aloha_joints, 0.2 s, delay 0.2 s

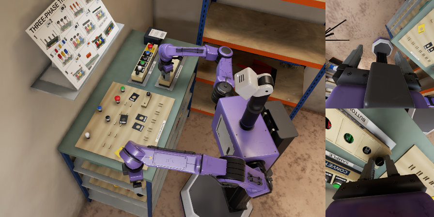R joints 97 115 91 113 -48 -121 21, 304 -564 89, 0 0 -100, -31 95 0, 33. L joints 148 5 24 61 20 -111 55, 564 160 320, 0 0 -100, 0 -100 0, 94. Torso joints 726. Base. Camera 568 611 1397, -13 -58 -81, -98 18 3
[2.590, 0.084, 0.423, 1.065, 0.344, -1.938, 0.953, 1.00, 1.688, 2.011, 1.596, 1.970, -0.839, -2.117, 0.369, 0.35, 0.726, 0.000, 0.000, 0.000]

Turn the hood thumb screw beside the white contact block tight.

[2.590, 0.084, 0.423, 1.065, 0.344, -1.937, 0.953, 1.00, 1.869, 2.012, 1.475, 1.967, -0.824, -2.229, -0.627, 0.35, 0.726, 0.000, 0.000, 0.000]
